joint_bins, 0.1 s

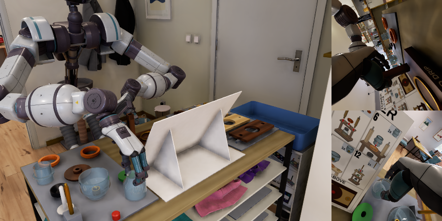R joints 89 36 -61 80 43 -67 40, 934 -209 88, 3 0 -100, 100 0 3, 46, tips 21 25 153, 30 91 154, 6 91 154. L joints 66 42 -68 127 -3 -36 -24, 658 -46 118, 96 -11 -25, 11 99 -1, 36, tips 20 -30 153, 34 -86 155, 9 -86 154. Torso joints 447. Base. Camera 1548 -568 588, -72 58 -38, 64 77 -3

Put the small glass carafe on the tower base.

128 128 128 128 128 128 128 60 128 130 128 128 126 127 128 127 128 128 128 128 128 128 128 128 76 128 127 128 128 128 128 128 128 128 128 128 128 128
